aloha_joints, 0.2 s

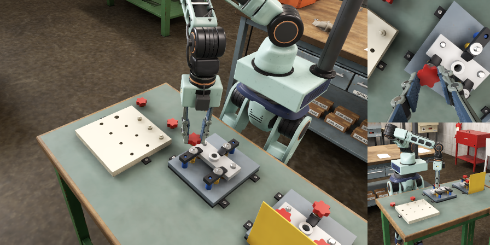R joints 52 61 83 117 -67 71 -172, 450 41 990, 0 -1 -100, -78 62 -1, 34. Torso joints 424. Base. Camera 907 434 1543, -55 -53 -65, -73 68 7
[0.911, 1.058, 1.442, 2.049, -1.161, 1.247, -3.003, 0.25, 0.424, 0.000, 0.000, 0.000]

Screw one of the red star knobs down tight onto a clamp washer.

[0.910, 1.061, 1.440, 2.047, -1.157, 1.248, -3.006, 0.00, 0.424, 0.000, 0.000, 0.000]
